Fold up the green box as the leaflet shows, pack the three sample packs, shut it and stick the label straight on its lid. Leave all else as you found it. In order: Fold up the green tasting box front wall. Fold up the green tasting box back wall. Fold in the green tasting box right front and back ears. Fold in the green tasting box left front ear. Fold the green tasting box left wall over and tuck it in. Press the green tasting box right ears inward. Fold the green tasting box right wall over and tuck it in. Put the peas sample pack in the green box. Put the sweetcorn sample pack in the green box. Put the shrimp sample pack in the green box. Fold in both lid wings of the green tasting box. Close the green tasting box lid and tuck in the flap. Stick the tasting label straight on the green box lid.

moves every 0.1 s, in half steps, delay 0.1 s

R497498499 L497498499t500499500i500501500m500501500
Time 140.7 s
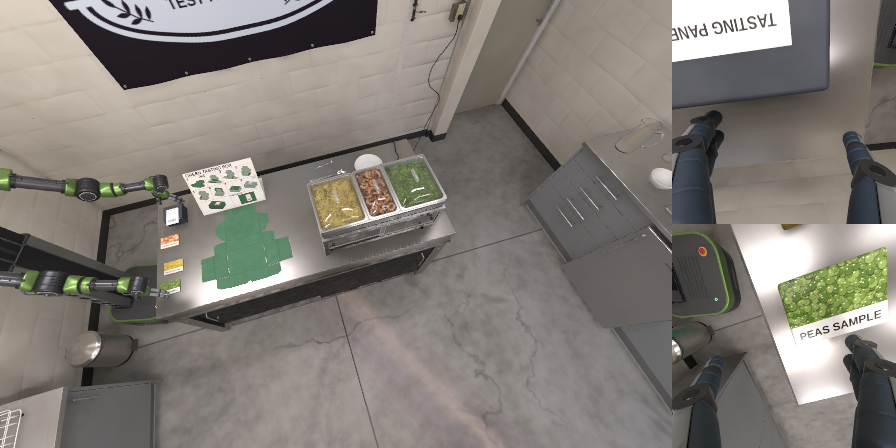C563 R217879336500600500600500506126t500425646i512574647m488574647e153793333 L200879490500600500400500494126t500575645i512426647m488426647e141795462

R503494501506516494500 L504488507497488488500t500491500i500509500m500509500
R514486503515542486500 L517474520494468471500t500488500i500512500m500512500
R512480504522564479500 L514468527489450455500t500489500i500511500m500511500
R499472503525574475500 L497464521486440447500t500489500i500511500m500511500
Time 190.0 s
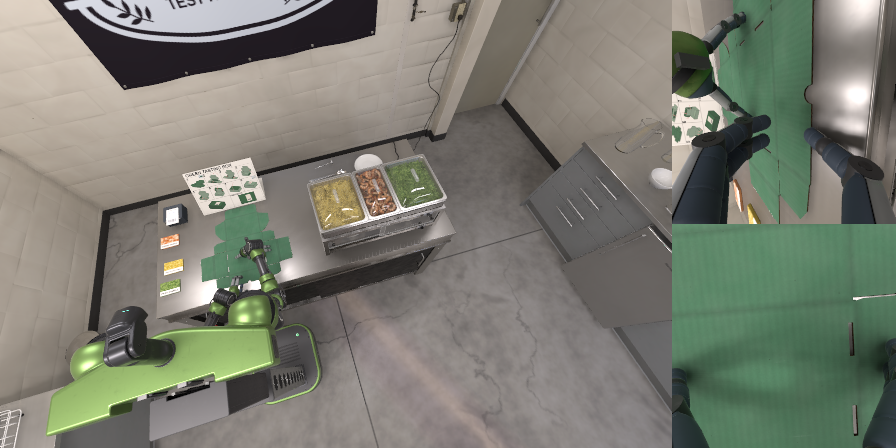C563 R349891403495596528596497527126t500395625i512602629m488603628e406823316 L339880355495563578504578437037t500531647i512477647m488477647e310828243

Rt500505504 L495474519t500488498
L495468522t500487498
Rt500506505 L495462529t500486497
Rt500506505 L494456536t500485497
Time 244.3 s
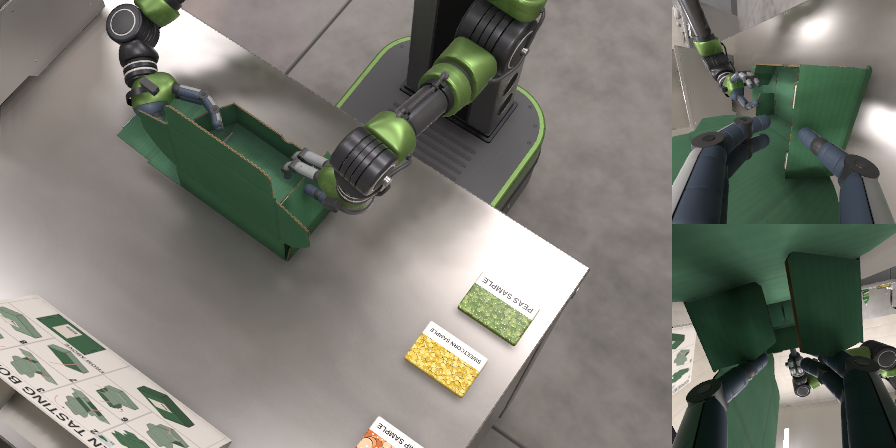C566 R440916479579511439562487578035t500473646i512526647m488525647e468867572 L484895447441567545554574459029t500523645i512477647m488477647e560863494

Ri500498499 L613548410507500509500
L615550410
L608540414
L577524438t500501500
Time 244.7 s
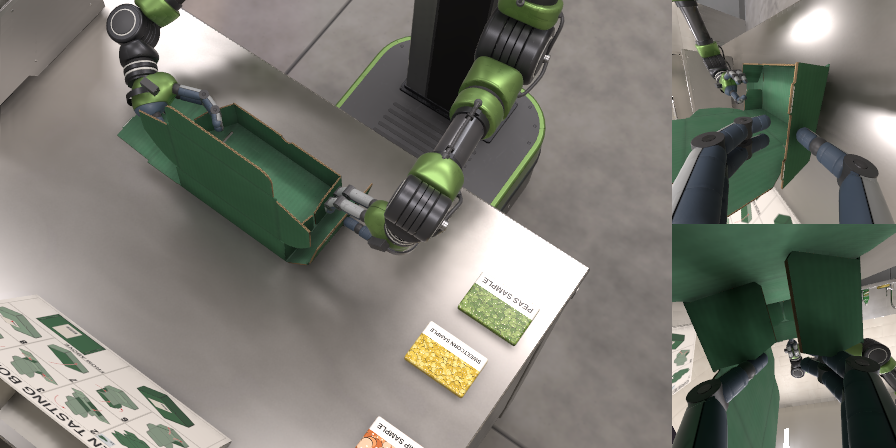C566 R440916479579511439562487578034t500473646i512525646m488525647e468867572 L503901432438562548549578462028t500522645i512477647m488477647e567863489

Rt500492500 L542512466500500500500
Ri500499500
Lt500501500
hold
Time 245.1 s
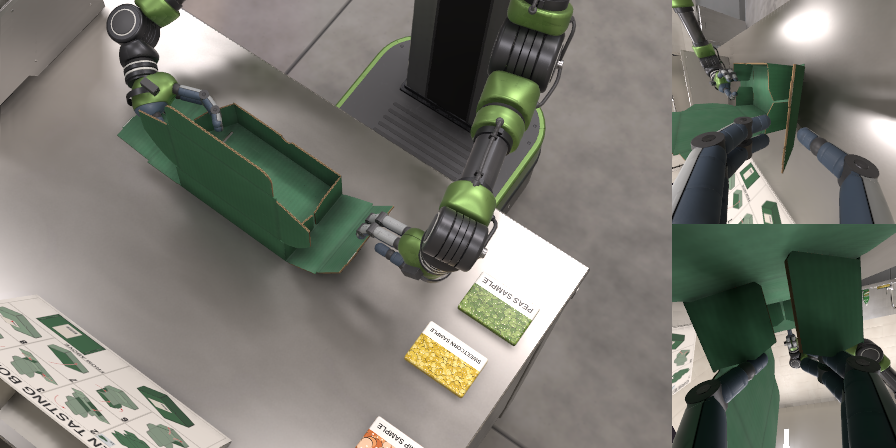C566 R440916479579511439562487578034t500474645i512525646m488525647e468867572 L513904425437561548549579463029t500523645i512477647m488477647e570861485

hold
Rt500491502 L500508498514470498500t500509500i500491500m500492500
L505516494531438495500m500491500
Ri500500501 L507522491543416493500
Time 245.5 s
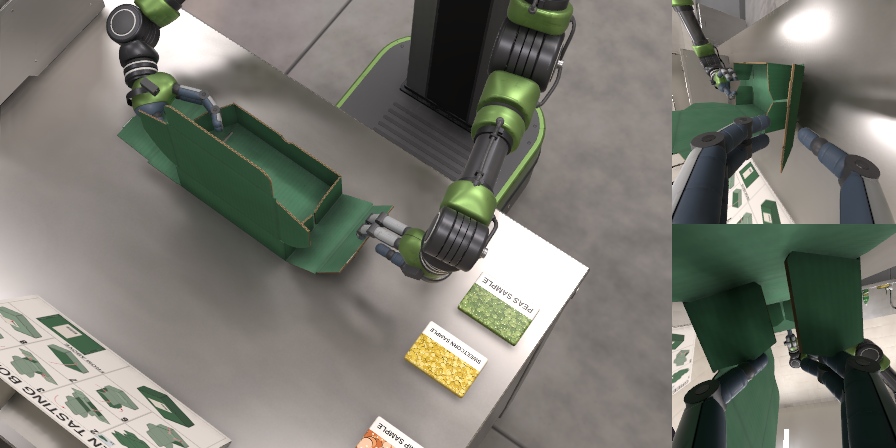C566 R440916479579511439562487578034t500474645i512525646m488525647e468867572 L513904425436561547550579466032t500525645i512476647m488476647e570862485

L509522489547408493500
L508524487549406491500
Ri500499500 L508524487549406491500t500501500
L508524487551408490500
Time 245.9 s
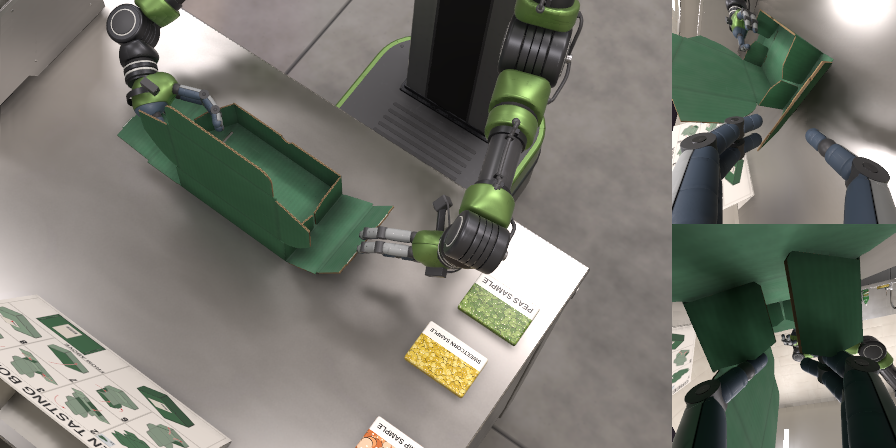C566 R440916479579511439562487578035t500473645i512526647m488525647e468867572 L514908423420554524558580515047t500533645i512468647m488468647e574864488

L506524487551408490500
Rt500492502 L508522487554410488500
L508520487556410488500
L509516489558412486500
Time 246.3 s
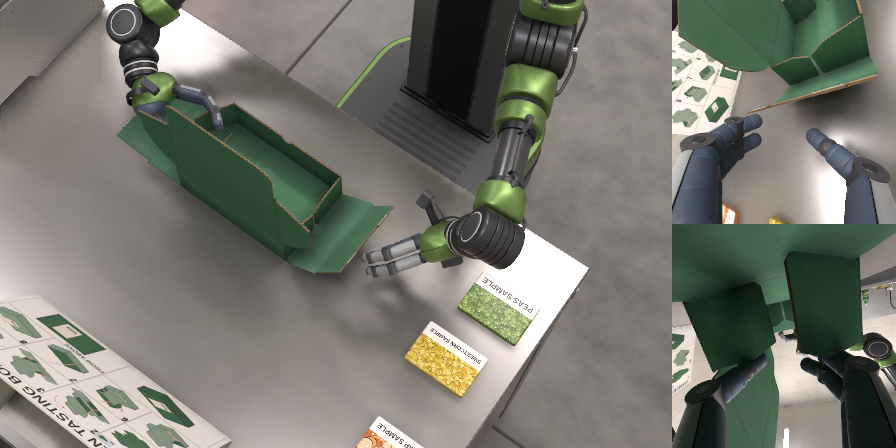C566 R440916479579511439562487578035t500473645i512526647m488525647e468867572 L515911420417556496540564565048t500533645i512468647m488468647e577867493

Ri500499499 L509512489560414485500
L513510491562416485500
L515506492564416483500
Rt500493501 L515504494564418483500
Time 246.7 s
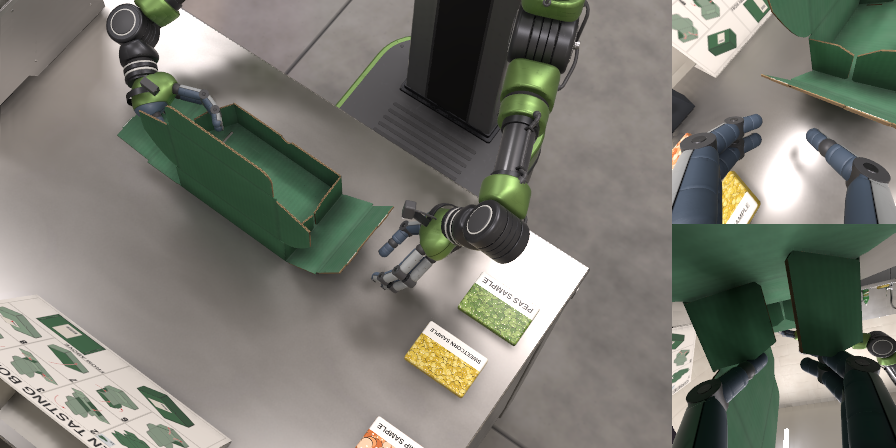C566 R440916479579511439562487578035t500473646i512525646m488525647e468867572 L517914418430568477503534594048t500533645i512468647m488468647e578868496

L513502495566420483500
L512502497566422485500
L510502499564424487500
L510502501558432488500
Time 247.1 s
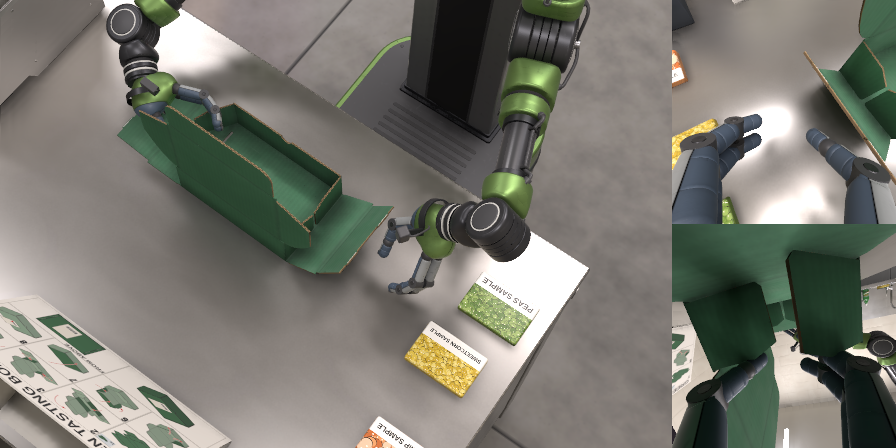C566 R440916479579511439562487578035t500473646i512525646m488525647e468867572 L520914417448582477459500591048t500533645i512468647m488468647e579868496

L506502503551442490500
Rt500493500 L504502502535460494500
hold
Ri500499501
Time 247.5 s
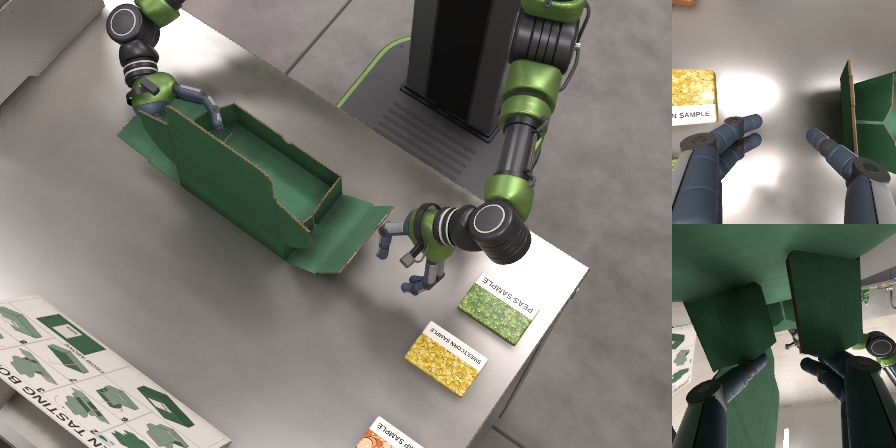C566 R440916479579511439562487578034t500473646i512525646m488525647e468867572 L522915417460591487430479568048t500533645i512468647m488468647e579868495

hold
L498500500
hold
Rt500492502 L485494510
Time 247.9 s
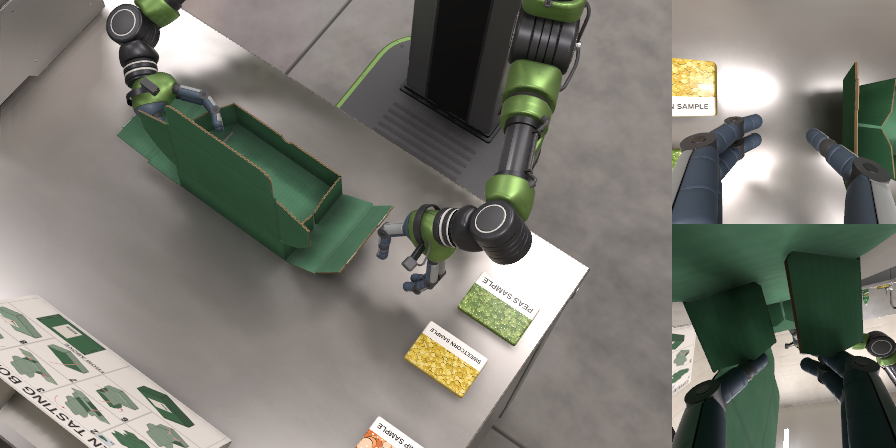C566 R440916479579511439562487578034t500474645i512526647m488525647e468867572 L522915417460591488428477565048t500533645i512468647m488468647e579868495

L461484528498500502500
L441470544494500501500
L430456553492500503500
Ri500498499 L425450556490500503500
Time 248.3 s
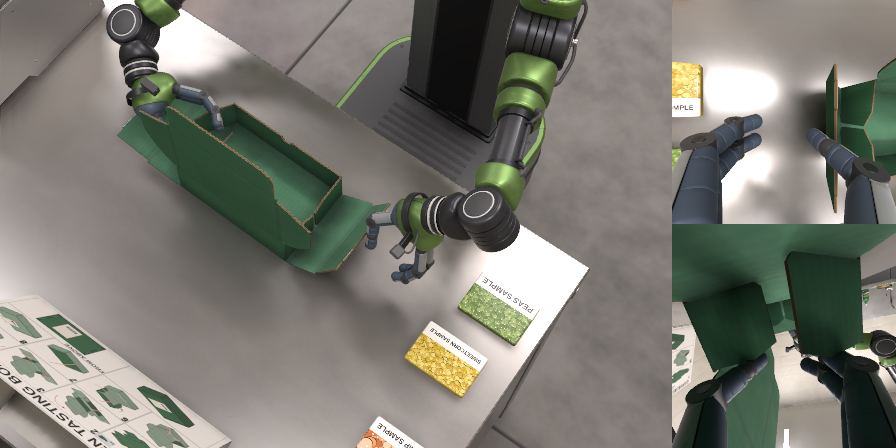C566 R440916479579511439562487578035t500473646i512526647m488525647e468867572 L516911422460591486428478566048t500533645i512468647m488468647e578869498

L423448558490498503500
L421456562488498503500
L418466565484496502500
L416480567481496504500
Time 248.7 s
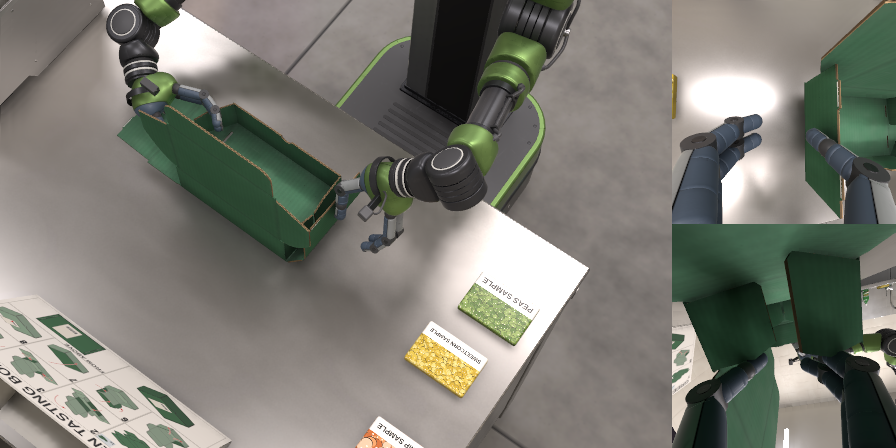C566 R440916479579511439562487578034t500473646i512525646m488525647e468867572 L503903432459589480427482566048t500533645i512468647m488468647e577871506

Rt500493501 L416496567480494502500t500501501
L423520562480494502500
Ri500499500 L433550555478492500500
Ri500499500 L451576545474490499500
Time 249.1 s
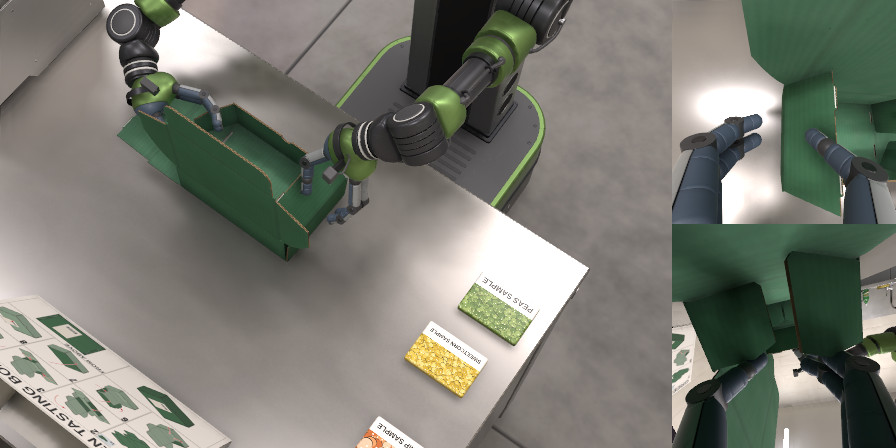C566 R440916479579511439562487578034t500473646i512525646m488525647e468867572 L490903442460586468425489565046t500532646i512468647m488468647e577873515

Ri500501500 L470596533470488501500
Ri500501500 L494604519472490501500t500503500
Ri500500501 L517608506479494504500t500504500
Ri500499500 L531592495487496505500
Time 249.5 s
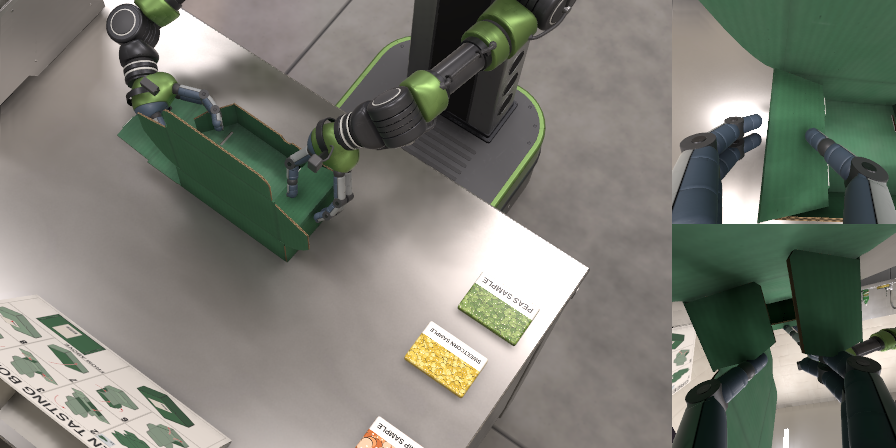C566 R440916479579511439562487578035t500473646i512526646m488525647e468867572 L485918447462579452421499562048t500533646i512468647m488468647e581874523

L536566486
Rt500494501 L532540483
L522520482t500498500
Ri500498500 Lt500497500
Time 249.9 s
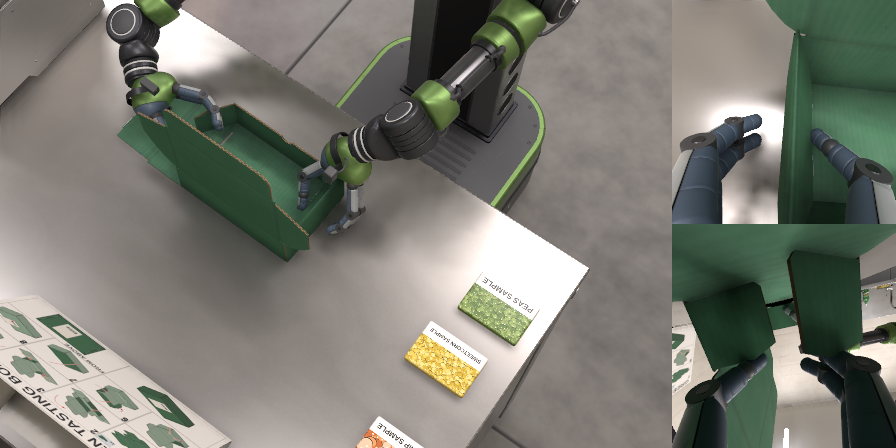C566 R440916479579511439562487578035t500473646i512526647m488525647e468867572 L491928446460576449420499561053t500538646i512468647m488468647e584875526

L505506494t500494500
L494506503t500492500
Ri500497499 L478506514t500491500
Rt500495501 L474506517t500491499
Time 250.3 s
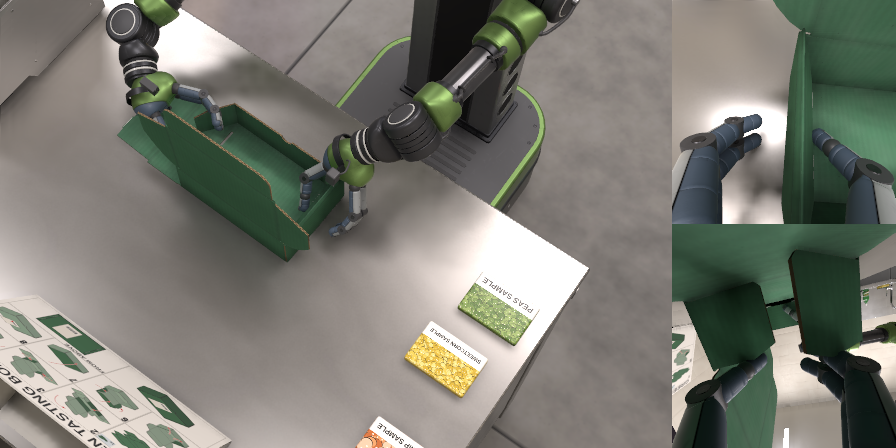C566 R440916479579511439562487578036t500473646i512527647m488525647e468867572 L491928446460576449420499561052t500537646i512468647m488468647e585875526

Lt500492499
L489502505
Ri500498500
Lt500499500
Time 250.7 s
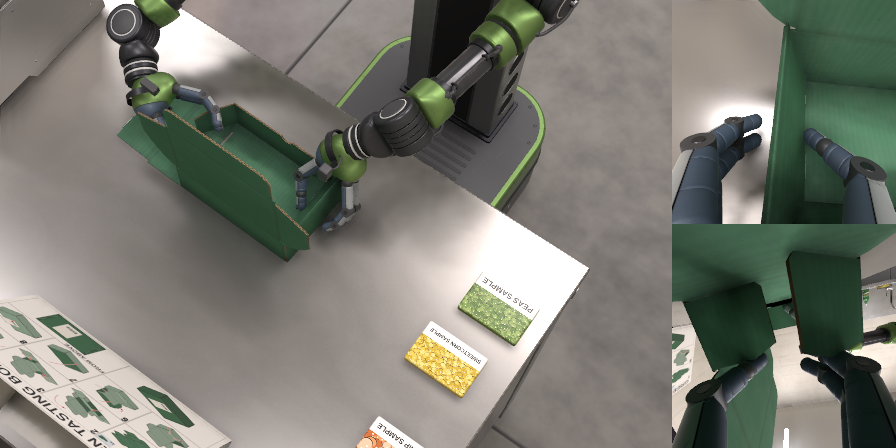C566 R440916479579511439562487578035t500473646i512525646m488525647e468867572 L488928448461576449420500560045t500530645i512468647m488468647e584875526

hold
Lt500501500
Lt500502500
L498502496
Lt500502500
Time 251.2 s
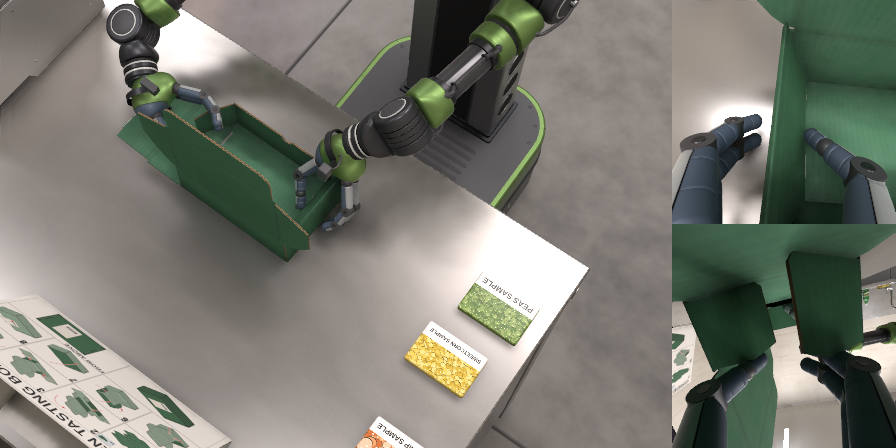C566 R440916479579511439562487578035t500473646i512526646m488525647e468867572 L488928448461576449420500561046t500531645i512468647m488468647e584875526

Ri500498500
Rt500495500 Lt500501500
Lt500501500
hold
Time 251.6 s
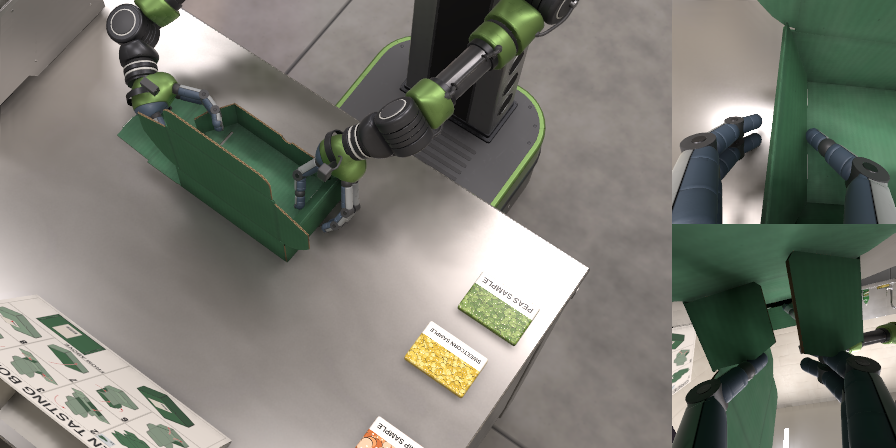C566 R440916479579511439562487578035t500473645i512526646m488525647e468867572 L488928448461576449420500561048t500533645i512468647m488468647e584875526

Rt500495501
Rt500500501i500495500m500496500 Li500504500m500504500
R506518503t500503501m500495500 L498502500i500505500m500505500
R504512502500500498500t500504500 L498502502i500505500m500505500
R504504502t500505500i500494500m500495500 L498502504498500500500i500505500m500505500
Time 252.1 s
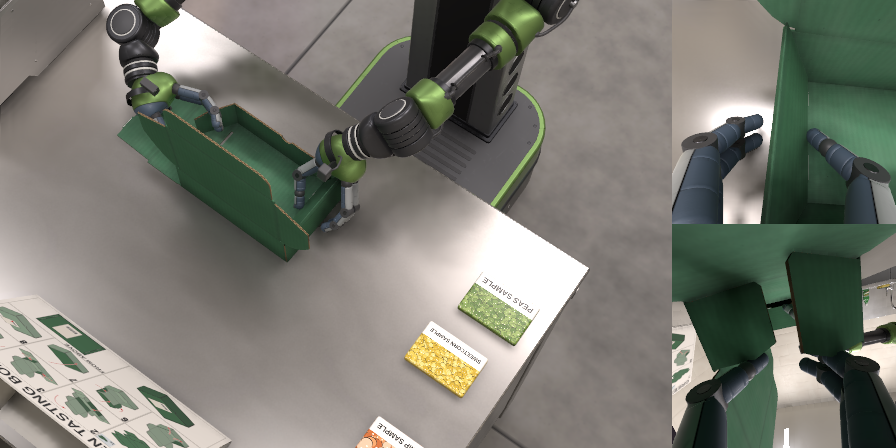C566 R440916479579511439562487578032t500475645i512525647m488523647e468867572 L488928448461576449420500561046t500533645i512471647m488470647e584875526

R506490501500500500500t500505500m500495500 L498500504t500497500i500502500m500502500
R526458487495498506500t500505500i500494500m500495500 L497500506498502502500t500489498i500507498m500507498
R550426467491498511500t500505500i500494499m500495500 L499498506t500479494i500513496m500513496
R579424440492496519500t500505500i500494500m500495500 Lt500476491i500517494m500517494
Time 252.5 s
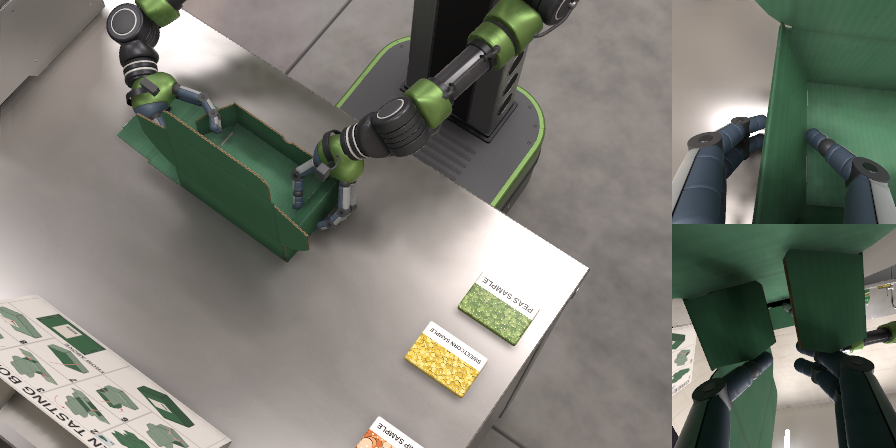C566 R441914478579511439562488578022t500479646i512521647m488517647e470868573 L487929448461576448421500561039t500531645i512475646m488475646e584875526

R600440417497496528500t500505500i500494500m500495500 L504498504t500487496i500511497m500511497
R608464401500496534500t500505500i500495500m500495500 Lt500492499i500511498m500510498
R609478393500496534500t500505500i500494500m500495500 Lt500496501i500506500m500505500
R611494394499496526500t500505500i500494500m500495500 Lt500497500i500504500m500504500
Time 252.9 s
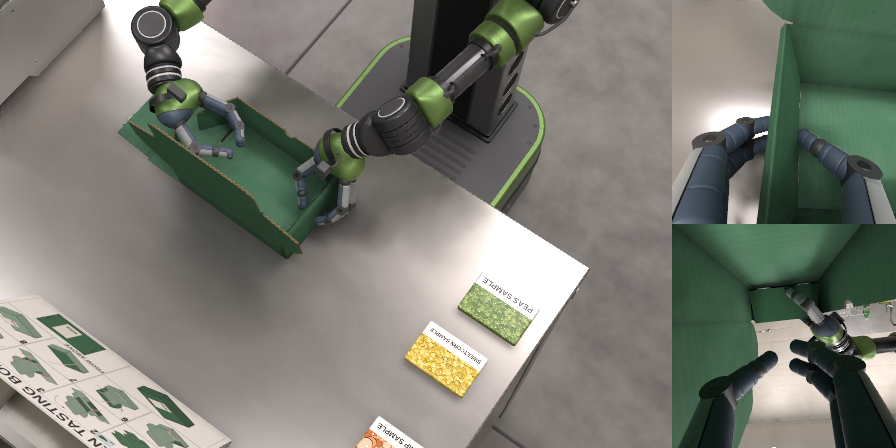C566 R455904466578521441561499579011t500485645i512514647m488512647e480871574 L487929449460576448421500561024t500522643i512481645m488481645e585875527

R610506396498498516500t500505500i500494500m500495500 Lt500498500i500502500m500501500
R612520400495498506500t500505500i500494500m500495500 Lt500500501i500501499m500501500
R607530409494500497500t500505500i500495500 Lt500501501i500500499m500499500
R576532436495500493500t500505498i500495498m500496498 Lt500502501i500499500
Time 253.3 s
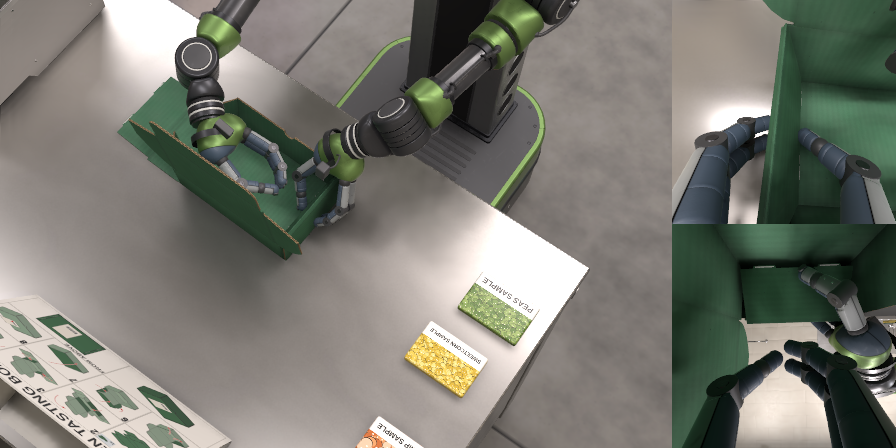C566 R474904448576530442559506581000t500491646i512508647m488507647e483870568 L487929448460576448421500561026t500523644i512480646m488480646e585875527

R540528468t500514493i500488495m500488495 Lm500499500
R511526493t500522487i500482491m500482491 Lt500501500i500499500m500499500
R498526504498502500500t500520488 Li500499500
R493528507t500512494i500490495m500489495 Lt500501500m500499500
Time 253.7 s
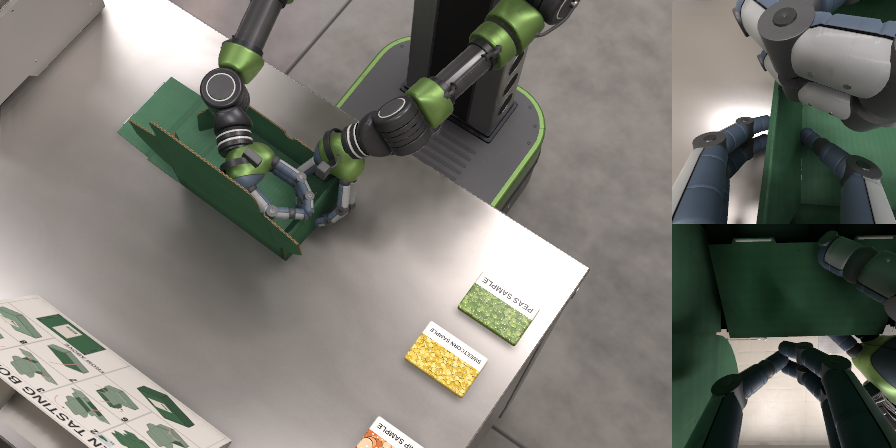C566 R483909439577526442559506581000t500497643i512502645m488502645e484868561 L487929449460576448421500561030t500526645i512479646m488479646e585875527

R493528509t500505498i500496498m500495498
R495532509t500498501i500501500m500501500
R495534509i500502500m500501500 Lt500498500i500497500m500498500
Rt500499500i500502501 Lt500497500i500497501m500498501
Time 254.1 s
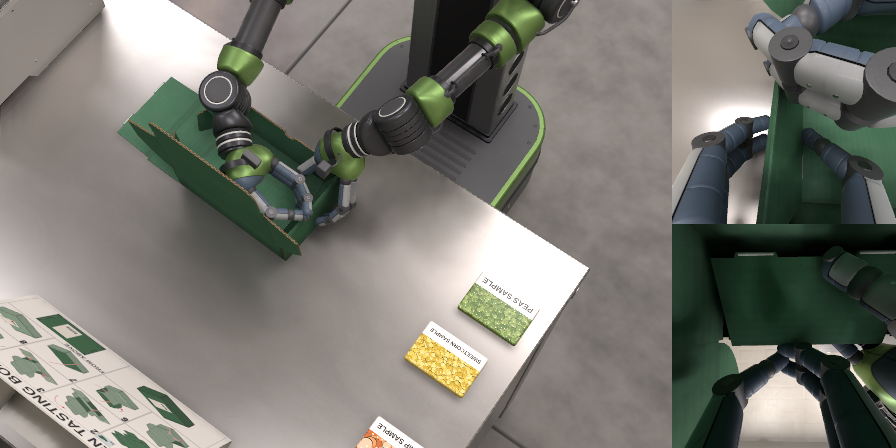C566 R483911440577524441559508580000t500496644i512502645m488502646e483867560 L487928449460576448421500561032t500528645i512478646m488478646e585874527

R495534509i500502501
Lt500497500
R498502498500500500500
hold
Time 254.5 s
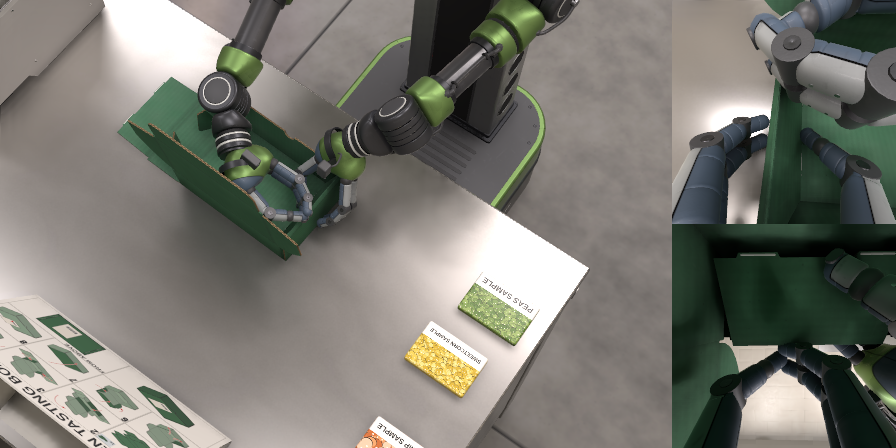C566 R483911440577524441559508580000t500495644i512502645m488503646e482867559 L488929449460576448421500561033t500526646i512476647m488476647e585874526

Lt500498500
hold
hold
R501522510504500502500 L504498502
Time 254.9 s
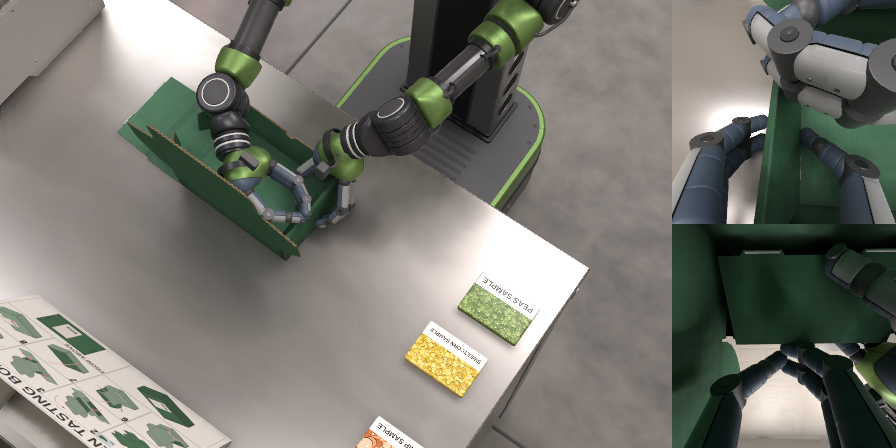C566 R482911439577523441559508580000t500495644i512505646m488503646e482867559 L487929449460576449421500561032t500525646i512475647m488476647e585875526

R500538516506500505500 L506498503
R498540516i500499500 Lt500498499
hold
hold
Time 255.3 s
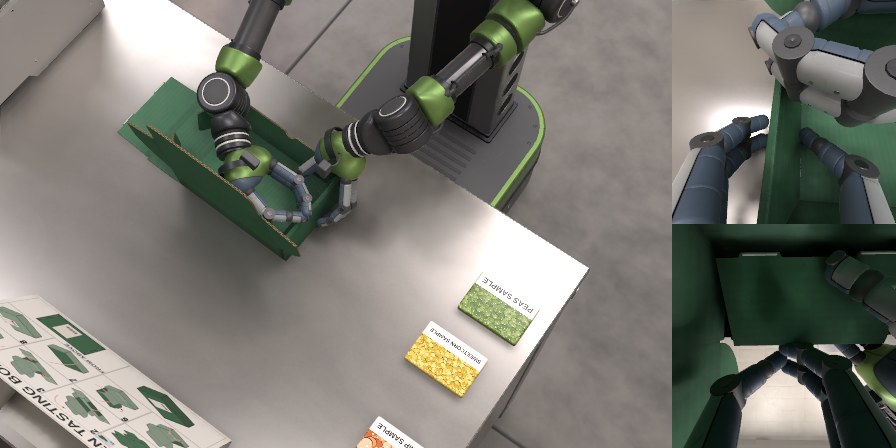C566 R482911440577524441559508580000t500495644i512503645m488503646e482867559 L488928449460576448421500561032t500525646i512475647m488476647e585874527

Rm500499500
hold
Lt500500499
Lt500501500
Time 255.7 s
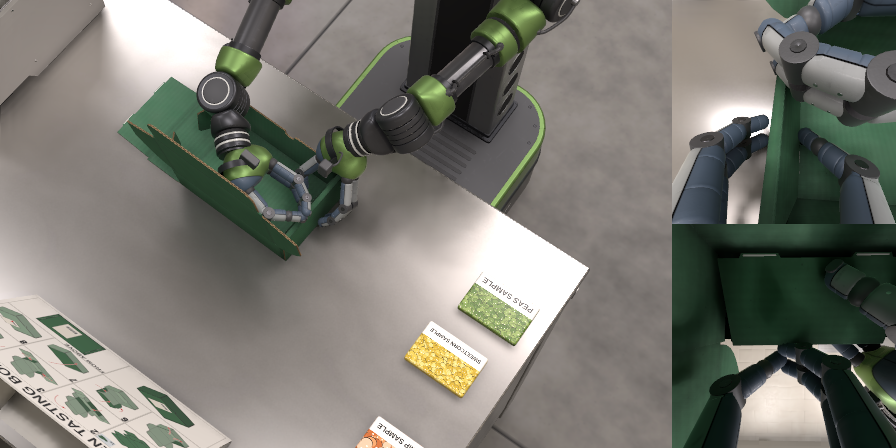C566 R482912440577524441559508580000t500494644i512502645m488503646e482867559 L488928449460576448421500561031t500524645i512475647m488476647e585875527

hold
hold
hold
hold
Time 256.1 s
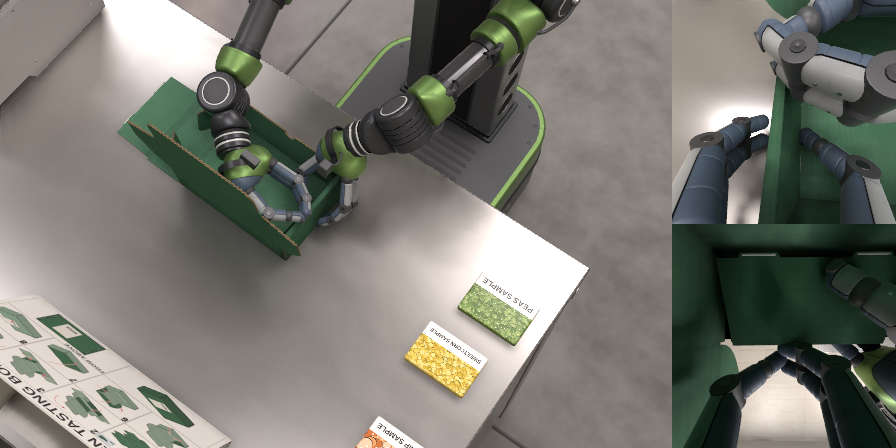C566 R482912440577524441559508580000t500494644i512502645m488503646e482867559 L488928449460576448421500561032t500525645i512475647m488476647e585875527

hold
R499536508 L496502500t500501501i500506500m500506500
R499540508 L496502502
Rm500499500 Lt500501500
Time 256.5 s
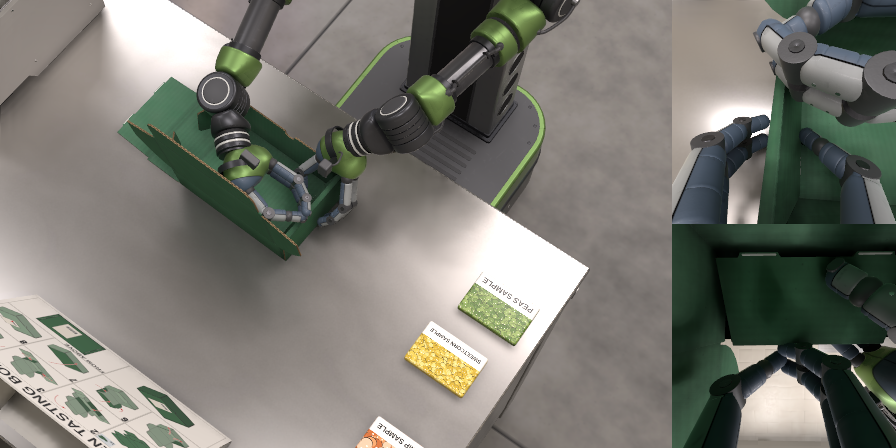C566 R482912440577524441559508580000t500494644i512502645m488503646e482867559 L488928449460576448421500561031t500526646i512478647m488478647e585875527

R499542510 L498502498i500506500m500501500
L500502496t500494498i500504498m500505498
L501502494t500489497i500508497m500509497
Rt500500499 L503502494t500485496i500510496m500512496
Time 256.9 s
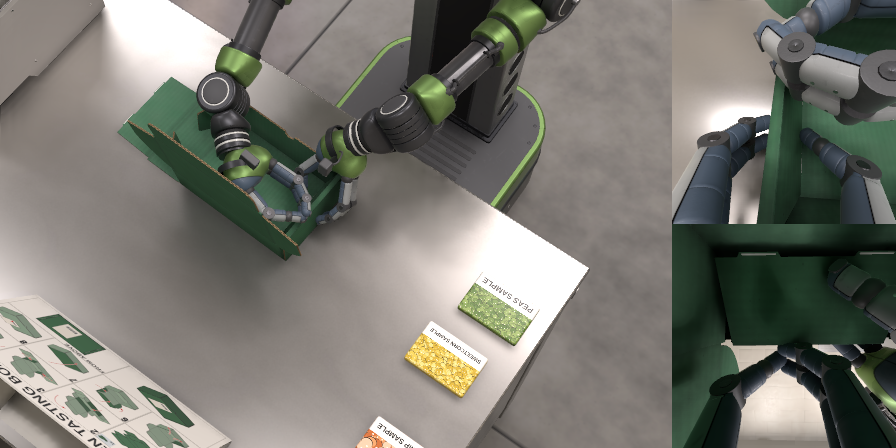C566 R482912440577524441559508580000t500494644i512502645m488502646e482866559 L488928450460575448421500561027t500524645i512481647m488480647e585875527

L501502494m500510497
R501538508 L503502494i500510497m500511497
Rt500501500 L503502494t500493498i500510497
L503502492t500492498
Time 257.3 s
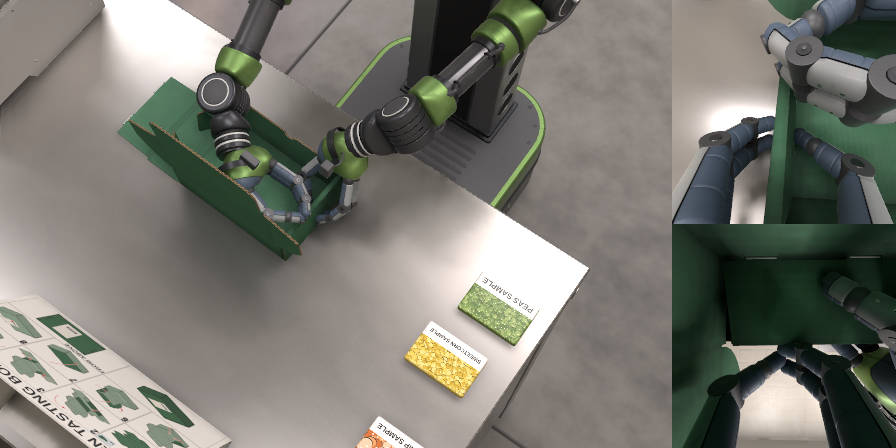C566 R482912440577524441559508580000t500493644i512502645m488502646e482866559 L489928449460576448421500561016t500518644i512485646m488484646e585875527

L503502492t500491497
L503502492i500507498
L503502492
hold
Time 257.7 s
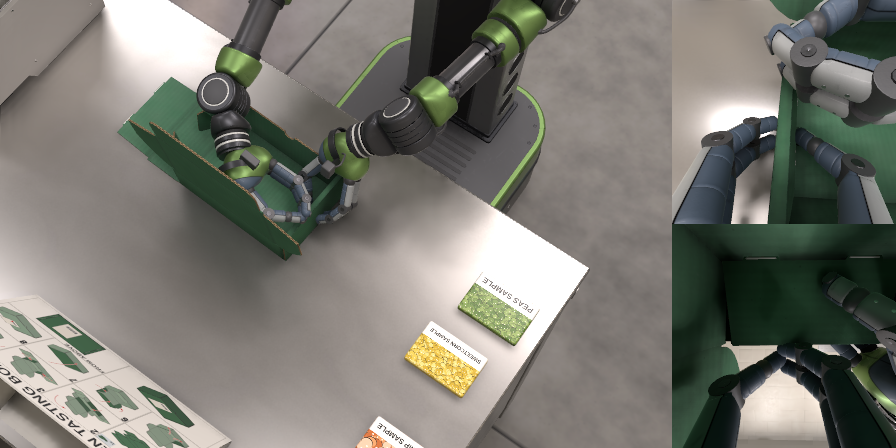C566 R482912440577524441559508580000t500493644i512502644m488502646e482866559 L489928449460576449421500561016t500519644i512486646m488486646e585875527

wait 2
R499528510506502505500 Lt500482493i500511495m500511495
R499520510 Lt500478490i500515493m500515493
R499514510 Lt500477489
R501510508504502502500 Lt500477490i500515494m500516494
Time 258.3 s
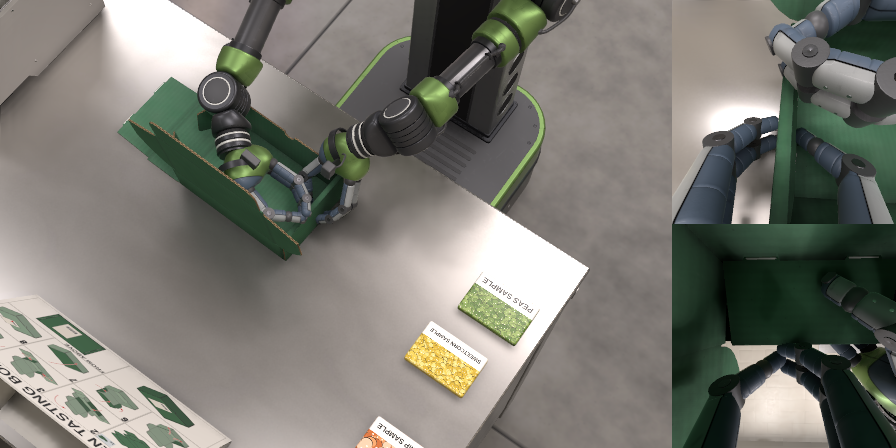C566 R482912440576525441560508580000t500493644i512501645m488502646e483867560 L489928449459576449421499561015t500519644i512487645m488487646e585875527

R501508508 L502500496498500500500m500515494
R501506508
Lt500484493i500514494m500514494
hold
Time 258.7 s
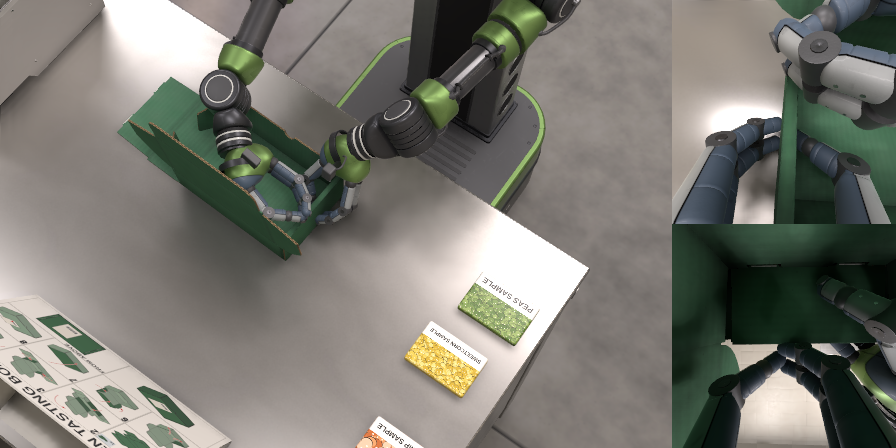C566 R482912440576526440560507579000t500493644i512502645m488502646e483868561 L490929448460576448421500561004t500512642i512491644m488491644e585875527

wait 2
R499510508 Lt500487495i500511496m500511496
R499514508 L500500500t500490496i500509497m500509497
R499520508 L500504500t500492497i500507497m500508497
R497528510 L498508500t500493498i500506498m500507498
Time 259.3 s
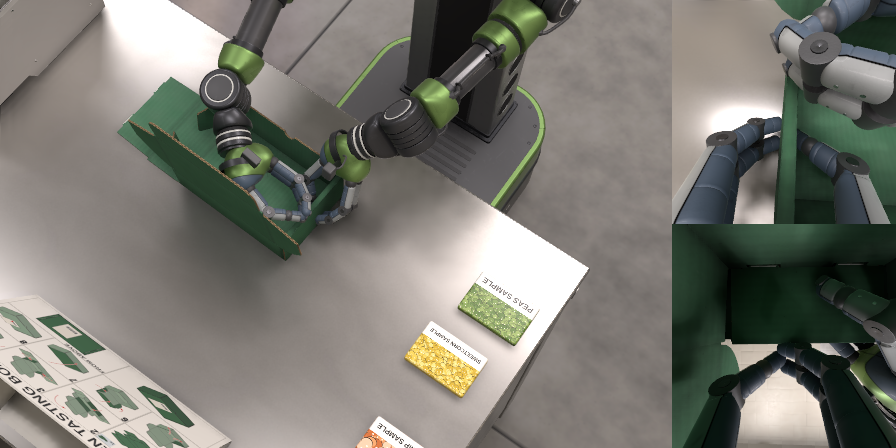C566 R482912440576526440560507579000t500493644i512501645m488502646e483868562 L490929448460575448421500561004t500512643i512491645m488491645e586875527

R497532510 L498510500t500494498i500505498m500506498
R497536510 L498512500m500505498
Lt500494498i500504499
L498512500
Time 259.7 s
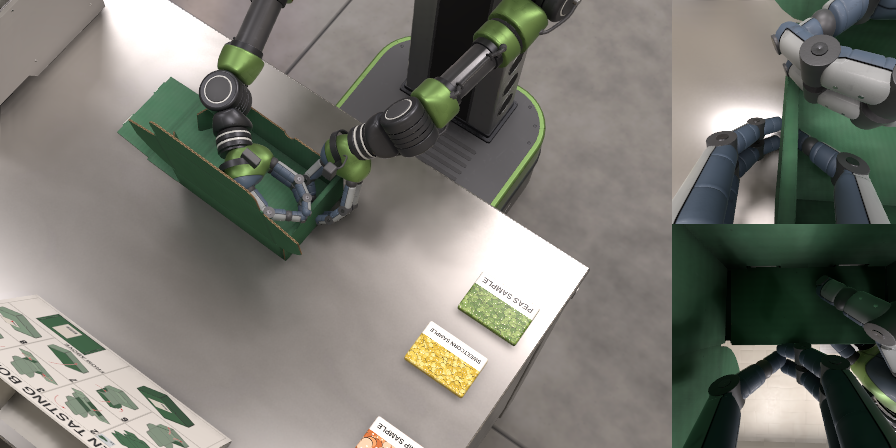C566 R482912440576525440560508579000t500493644i512501645m488502646e483867560 L490929448459575448421500561005t500513643i512491645m488491645e585874527

Lt500495498m500504499
Li500504499
hold
Ri500503501 Lm500506498
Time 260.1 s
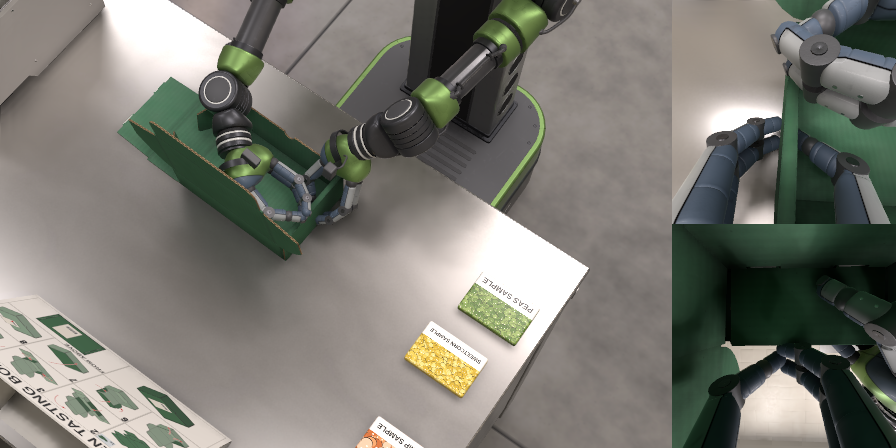C566 R482912440576524440560508579000t500493644i512501645m488502646e483867560 L490929448459575448421500561005t500512643i512490645m488490645e585875527

Li500505498
hold
R497528508
R499518506504500502500
R499508508502500502500
R501500508
R494488519500500500500
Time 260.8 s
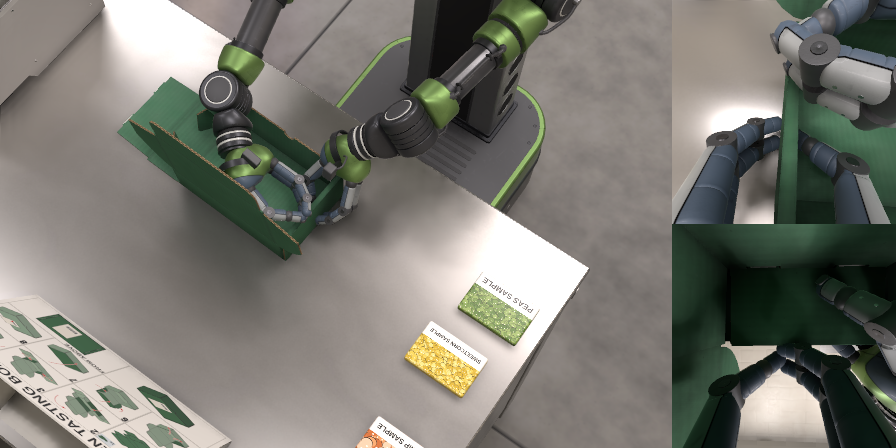C566 R482912440576525440560508579000t500493644i512501644m488502646e483867561 L490929448459575448421500561005t500513643i512490645m488490645e585875527

R484476536t500501499 L500508502
R469466557
R456458574
R445450580
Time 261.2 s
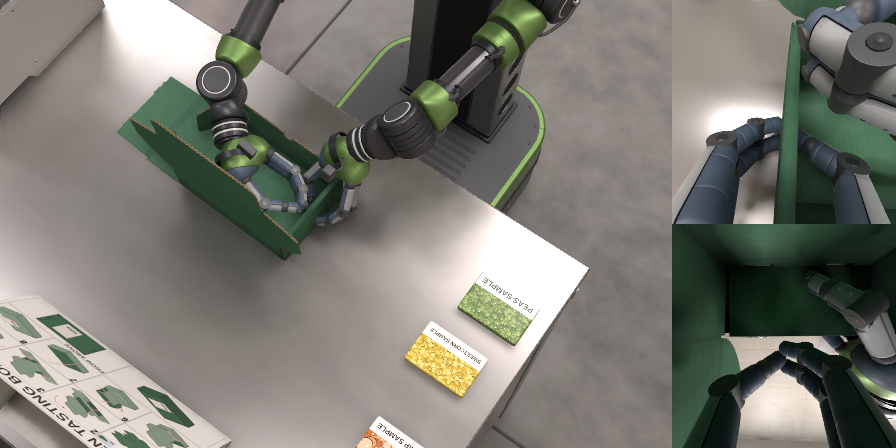C566 R480909445576525440560508579000t500494644i512503645m488502646e484870566 L489930447459575448421500561005t500513643i512490645m488490645e585875527

R439438580
R447440564
R467460541
Rt500501500
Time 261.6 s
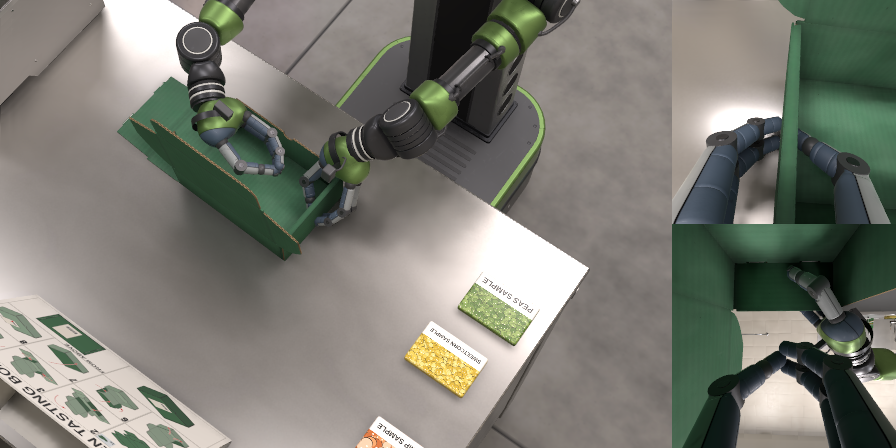C566 R470900457576525439561508579000t500494644i512504645m488502646e486872576 L489930447459575448421500561005t500513643i512490645m488490645e585875527

Ri500499500
hold
hold
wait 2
Ri500499500
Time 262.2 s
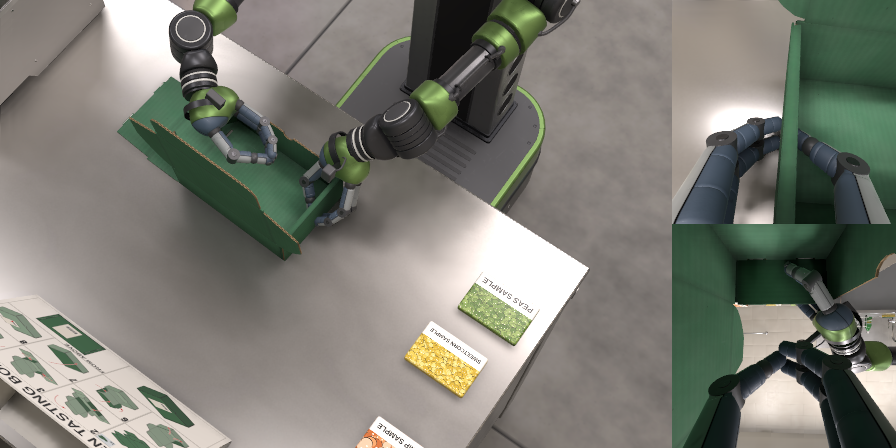C566 R469898460576525440560508579000t500494644i512503646m488502646e486872577 L489930447459575448421500561005t500513643i512490645m488490645e585875527

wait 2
R492492515498500502500 L508504501
R483486528496500504500 L516502498502498498500
R475482540493500505500 L523502494502496498500
R473480541491500507500 L525502493500494500500
R473480543491500507500 L527504493500494500500t500494498i500503499m500504498
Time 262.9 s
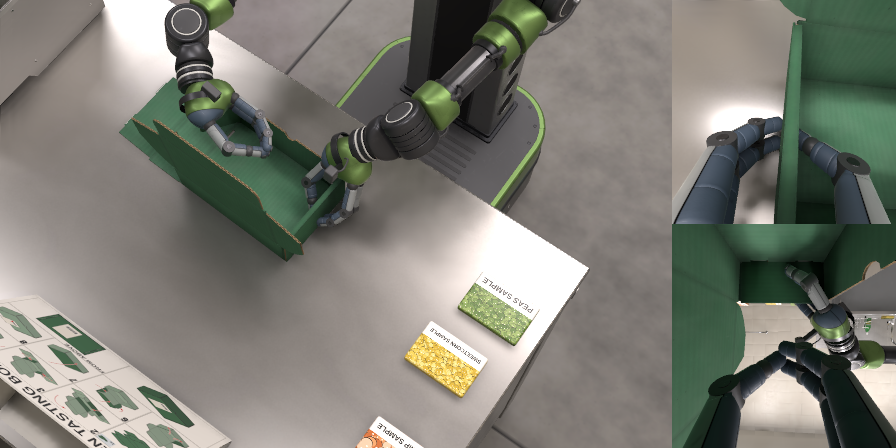C566 R466896463575525439560510579000t500494644i512503646m488502646e487873579 L491929447460575448421500561005t500513643i512491645m488491645e586875528

R475482542493500507500t500502500 L527504493500494500500
R483486528
hold
hold
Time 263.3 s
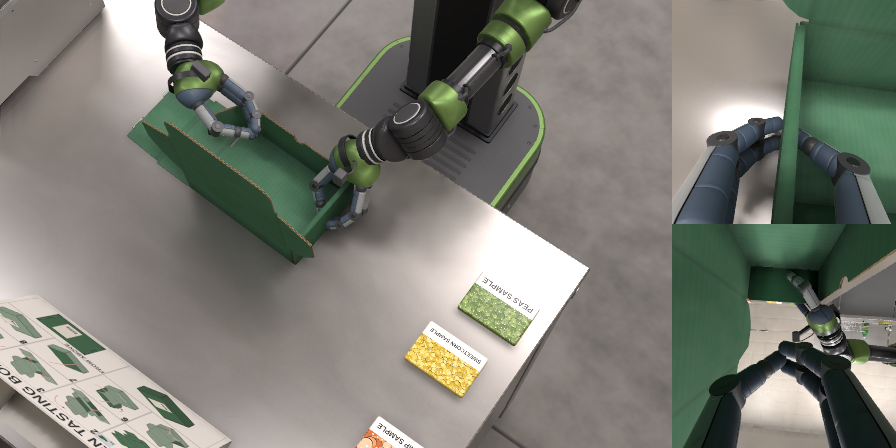C566 R461893469574525438560516578000t500494644i512503646m488502646e488873582 L494930446462575446419500558006t500513643i512491645m488490645e587875529

Rm500499499
R502500502
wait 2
Rt500501500m500499500 Lt500495499i500502500m500504499
Rt500491501i500509501m500509501 Lt500498500i500501500m500501500
Rt500479502i500520502m500527502 Lt500501500i500499500m500499500
